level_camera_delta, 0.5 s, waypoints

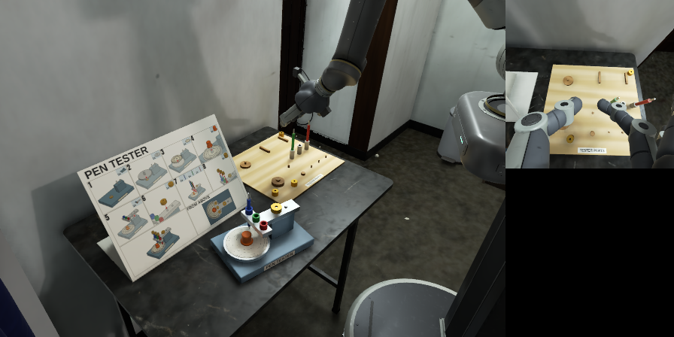R 118 534 1057, -45 77 45, 70 0 71, 24, tips 0 -24 176, 30 125 157, 0 23 178, -30 124 157. Base. Camera 745, 0 57 82, 100 1 0

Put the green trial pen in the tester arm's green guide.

R529553573508514507501t500499500i500500500m500500500r500500500 B500500500
